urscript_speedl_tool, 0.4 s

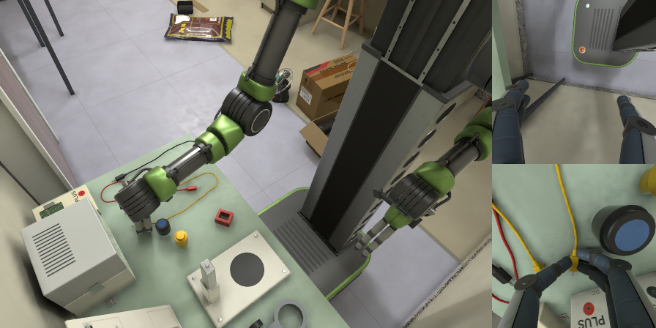R -252 856 413, -9 99 -5, 35 -2 -94, 5, tips 0 -11 144, 12 12 146, -12 10 146. L 392 806 364, -16 98 -11, 79 20 58, 126, tips 0 75 145, 12 -74 147, -12 -74 147. Base. Camera 873, 4 81 59, 100 -4 0

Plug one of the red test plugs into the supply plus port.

speedl(in_tool([-0.039, 0.039, -0.037, -0.05, 0.02, -0.49]), a=5) # right
rq_move(255) # right
set_thumb([0.000, -0.016, 0.011]) # right
set_index([0.000, 0.011, 0.005]) # right
set_middle([0.000, 0.011, 0.008]) # right
speedl(in_tool([0.000, 0.000, 0.000, 0.00, 0.00, 0.00]), a=5) # left
rq_move(0) # left
set_thumb([0.000, 0.000, 0.000]) # left
set_index([0.000, 0.000, 0.000]) # left
set_middle([0.000, 0.000, 0.000]) # left
set_base([0.000, 0.000, 0.000])
